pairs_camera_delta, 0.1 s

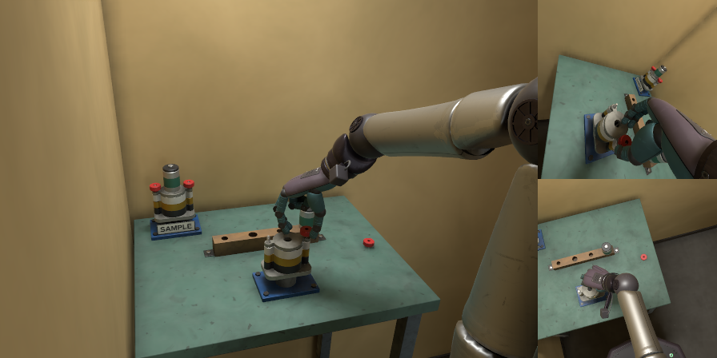R 59 97 851, -3 90 43, -92 -19 34, 38, tips 15 17 125, 24 70 126, 6 71 126, -10 40 66, -21 39 59. Base. Camera 585, 2 -90 -43

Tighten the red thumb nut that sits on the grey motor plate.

position x=-16 y=-1 z=+2 rotation rx=+0.1 ry=-0.1 rz=+0.1 grip=-13 thumb thumb_x=+0 thumb_y=+7 thumb_z=-1 index index_x=+0 index_y=+0 index_z=+0 middle middle_x=+0 middle_y=+1 middle_z=+0 ring ring_x=+0 ring_y=+0 ring_z=+0 little little_x=+0 little_y=+0 little_z=+0 | base forward=+0 left=+0 turn_left=+0.0
